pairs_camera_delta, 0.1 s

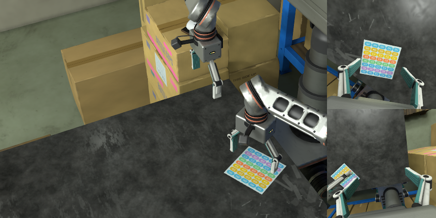R 134 -84 1613, 8 72 69, -36 -62 70, 144. L 269 148 1541, 8 72 69, -75 -41 52, 129. Camera 1227, -8 -72 -69

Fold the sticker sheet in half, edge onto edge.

R: position x=+0 y=+0 z=+0 grip=+1 | L: position x=+3 y=+18 z=+16 rotation rx=+0.0 ry=+0.0 rz=+0.1
